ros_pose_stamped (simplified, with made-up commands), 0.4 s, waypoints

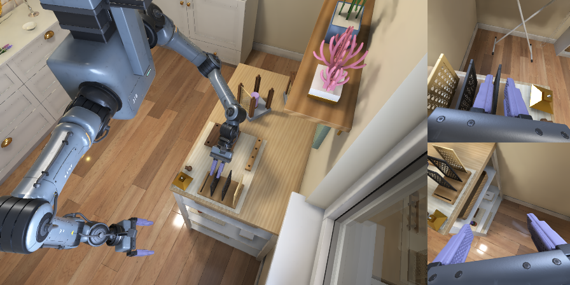R 212 -456 1062, 58 24 -77, 37 -93 -1, 94. L 382 -110 975, -14 -75 -64, -98 18 1, 22. Base. Camera 507 -608 2045, -13 52 -84, 97 23 -2
right_pose: {position: {x: 0.2118, y: -0.4558, z: 1.0622}, orientation: {x: -0.925, y: -0.177, z: -0.329, w: 0.068}}
right_gripper: {position: 0.0940}
left_pose: {position: {x: 0.3825, y: -0.1096, z: 0.9750}, orientation: {x: 0.580, y: -0.695, z: 0.269, w: 0.328}}
left_gripper: {position: 0.0224}
base: {forward: 0.0000, left: 0.0000, turn_left: 0.000}

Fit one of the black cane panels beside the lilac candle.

right_pose: {position: {x: 0.2118, y: -0.4559, z: 1.0623}, orientation: {x: -0.925, y: -0.177, z: -0.329, w: 0.068}}
left_pose: {position: {x: 0.3815, y: -0.1181, z: 0.9599}, orientation: {x: 0.578, y: -0.699, z: 0.267, w: 0.325}}
base: {forward: 0.0000, left: -0.0001, turn_left: 0.000}
